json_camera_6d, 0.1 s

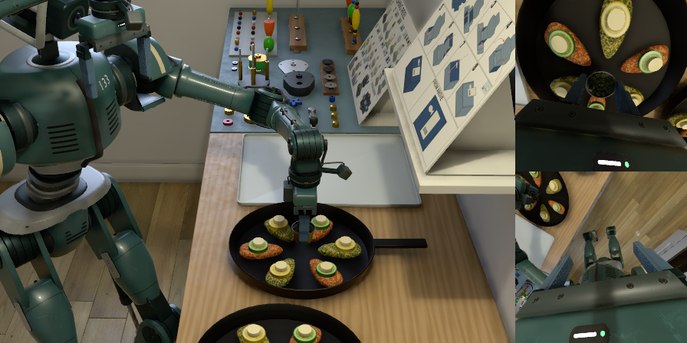R -244 -163 1279, 1 85 53, -66 40 -64, 110. L 100 122 1580, 1 85 53, -4 53 -85, 51. Base. Camera 1014, -1 -85 -53
{"right": {"position": [-0.244, -0.163, 1.279], "rotation": [0.751, 0.346, -0.562, -0.660, 0.401, -0.635], "gripper": 0.110}, "left": {"position": [0.100, 0.122, 1.580], "rotation": [0.999, 0.012, -0.034, -0.035, 0.531, -0.847], "gripper": 0.051}, "base": [0.000, 0.000, 0.000]}

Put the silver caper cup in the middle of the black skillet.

{"right": {"position": [-0.244, -0.163, 1.279], "rotation": [0.751, 0.346, -0.562, -0.660, 0.402, -0.635], "gripper": 0.110}, "left": {"position": [0.098, 0.127, 1.578], "rotation": [0.999, 0.010, -0.036, -0.036, 0.528, -0.849], "gripper": 0.049}, "base": [0.000, 0.000, 0.000]}
